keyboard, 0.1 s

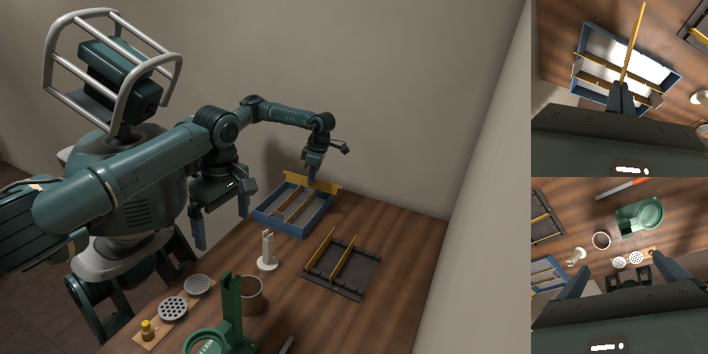R -79 434 538, 0 100 0, -60 0 -80, 110. L 156 611 1003, -9 100 4, -33 1 -95, 2. Base. Camera 741, 0 51 86, 100 -1 0

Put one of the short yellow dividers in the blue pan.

L> a5 f2 w14 e4 x2
